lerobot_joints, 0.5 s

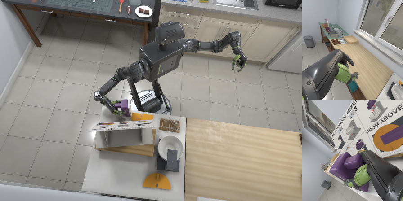R joints -37 -1 77 105 122 -95 -3, 124 -397 953, 49 86 -12, 87 -49 6, 69, tips 16 4 125, 20 88 126, 3 88 125, -13 88 122, -29 87 109. L joints 39 65 18 121 79 -93 78, 423 340 1267, 41 -66 -63, -86 -51 -2, 14, tips 15 -26 124, 15 -67 125, 6 -43 74, -10 -40 66, -21 -39 60. Torso joints 451. Base. Camera 698 -662 2295, -34 32 -89, 57 82 8
{"right_j1.pos": -36.6, "right_j2.pos": -0.7, "right_j3.pos": 77.1, "right_j4.pos": 105.1, "right_j5.pos": 122.2, "right_j6.pos": -94.7, "right_j7.pos": -2.9, "right_grip.pos": 72, "right_thumb_x.pos": 15.6, "right_thumb_y.pos": 3.6, "right_thumb_z.pos": 124.6, "right_index_x.pos": 20.0, "right_index_y.pos": 88.0, "right_index_z.pos": 125.5, "right_middle_x.pos": 3.4, "right_middle_y.pos": 88.3, "right_middle_z.pos": 125.3, "right_ring_x.pos": -12.9, "right_ring_y.pos": 88.3, "right_ring_z.pos": 121.7, "right_little_x.pos": -28.5, "right_little_y.pos": 86.9, "right_little_z.pos": 109.2, "left_j1.pos": 38.7, "left_j2.pos": 64.8, "left_j3.pos": 17.7, "left_j4.pos": 120.6, "left_j5.pos": 79.0, "left_j6.pos": -93.0, "left_j7.pos": 77.6, "left_grip.pos": 15, "left_thumb_x.pos": 15.1, "left_thumb_y.pos": -26.4, "left_thumb_z.pos": 124.2, "left_index_x.pos": 15.3, "left_index_y.pos": -67.2, "left_index_z.pos": 125.1, "left_middle_x.pos": 6.2, "left_middle_y.pos": -43.5, "left_middle_z.pos": 74.4, "left_ring_x.pos": -9.8, "left_ring_y.pos": -40.3, "left_ring_z.pos": 66.2, "left_little_x.pos": -20.9, "left_little_y.pos": -39.3, "left_little_z.pos": 59.5, "t1.pos": 451.0, "forward.pos": 0.0, "left.pos": 0.0, "turn_left.pos": 0.0}

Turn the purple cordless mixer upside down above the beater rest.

{"right_j1.pos": -36.1, "right_j2.pos": 6.3, "right_j3.pos": 54.8, "right_j4.pos": 115.7, "right_j5.pos": 126.7, "right_j6.pos": -88.0, "right_j7.pos": -10.0, "right_grip.pos": 57, "right_thumb_x.pos": 18.5, "right_thumb_y.pos": 54.9, "right_thumb_z.pos": 112.5, "right_index_x.pos": 20.2, "right_index_y.pos": 59.0, "right_index_z.pos": 121.6, "right_middle_x.pos": 4.2, "right_middle_y.pos": 72.5, "right_middle_z.pos": 123.2, "right_ring_x.pos": -12.6, "right_ring_y.pos": 82.3, "right_ring_z.pos": 121.6, "right_little_x.pos": -27.6, "right_little_y.pos": 82.9, "right_little_z.pos": 109.9, "left_j1.pos": 38.1, "left_j2.pos": 64.5, "left_j3.pos": 18.2, "left_j4.pos": 120.8, "left_j5.pos": 78.8, "left_j6.pos": -93.0, "left_j7.pos": 77.5, "left_grip.pos": 15, "left_thumb_x.pos": 15.3, "left_thumb_y.pos": -26.8, "left_thumb_z.pos": 124.3, "left_index_x.pos": 15.1, "left_index_y.pos": -67.5, "left_index_z.pos": 125.0, "left_middle_x.pos": 6.1, "left_middle_y.pos": -43.4, "left_middle_z.pos": 74.9, "left_ring_x.pos": -9.8, "left_ring_y.pos": -40.4, "left_ring_z.pos": 66.7, "left_little_x.pos": -20.6, "left_little_y.pos": -39.4, "left_little_z.pos": 59.6, "t1.pos": 452.9, "forward.pos": 0.0, "left.pos": 0.3, "turn_left.pos": 0.0}
